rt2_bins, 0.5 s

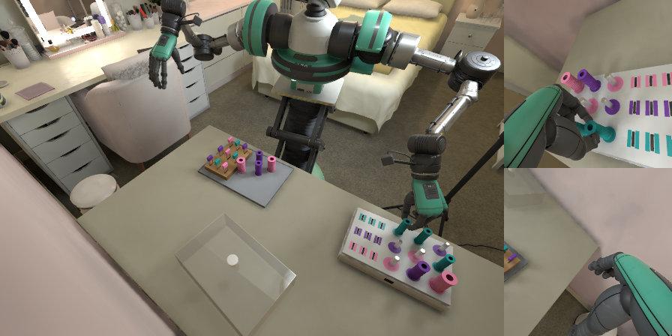R 382 -404 306, 0 0 -100, 100 0 0, 96, tips 15 -12 123, 21 106 124, 4 106 125, -13 107 122, -28 104 102. L 513 448 107, 0 0 -100, -87 -49 0, 7, tips 15 -32 124, 15 -63 125, 7 -45 63, -10 -43 56, -22 -42 51. Base. Camera 1023 209 719, -62 -30 -73, -42 91 -2

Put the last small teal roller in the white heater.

0 128 128 128 128 128 128 0 128 128 128 128 128 128 128 128 128 128 128 128 128 128 128 128 128 126 128 128 128 232 127 140 131 126 117 131 128 128 128 128 128 128 128 128 128 128 128 128
